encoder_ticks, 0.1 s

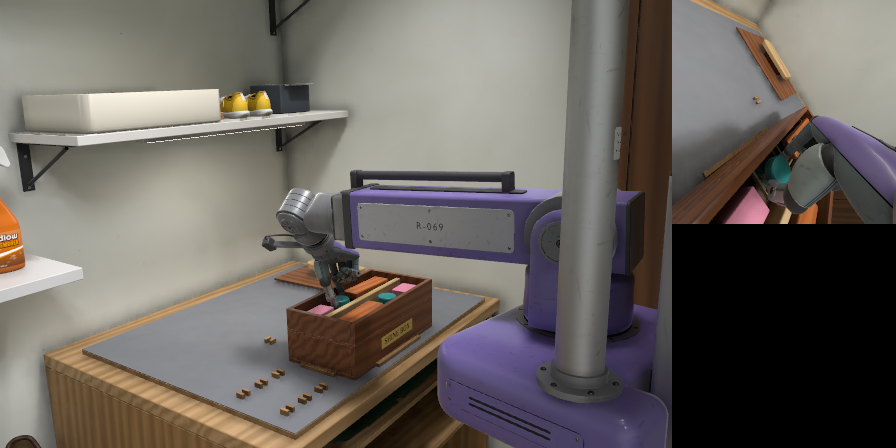R joints -14 87 10 -39 -89 73, 552 4 112, -19 -10 -98, 46 -89 0, 13, tips 15 22 122, 15 67 123, 7 33 70, -8 29 65, -17 31 56. Torso joints 694. Base. Camera -354 779 535, 74 -63 -22, -65 -76 -3
1894,3042,10,1610,1034,2881,13,15,22,122,15,67,123,7,33,70,-8,29,65,-17,31,56,694,0,0,2048

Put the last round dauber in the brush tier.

1894,3043,9,1610,1034,2881,0,15,32,120,16,58,122,7,33,70,-8,29,64,-17,31,58,694,0,0,2048
